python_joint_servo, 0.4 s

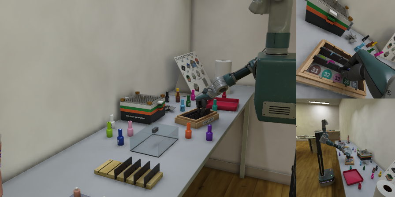R joints 66 101 -99 106 36 -32 75, 402 -542 944, 8 -3 -100, 85 -51 8, 0, tips 15 39 125, 17 52 126, 7 45 62, -10 43 56, -22 42 51. Torso joints 788. Base. Camera 109 1100 1488, 34 -90 -27, -94 -35 -2
arm.servo_j([1.150, 1.759, -1.722, 1.854, 0.622, -0.552, 1.304])
arm.gripper.move(0.000)
arm.move_thumb(0.015, 0.039, 0.125)
arm.move_index(0.017, 0.052, 0.126)
arm.move_middle(0.007, 0.045, 0.062)
arm.move_ring(-0.010, 0.043, 0.056)
arm.move_little(-0.022, 0.042, 0.051)
torso.move(0.788)
base.move(0.000, 0.000, 0.000)

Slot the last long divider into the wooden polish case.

arm.servo_j([1.148, 1.747, -1.738, 1.843, 0.593, -0.543, 1.335])
arm.move_thumb(0.019, 0.054, 0.119)
arm.move_index(0.019, 0.040, 0.122)
arm.move_ring(-0.010, 0.042, 0.056)
arm.move_little(-0.021, 0.042, 0.051)
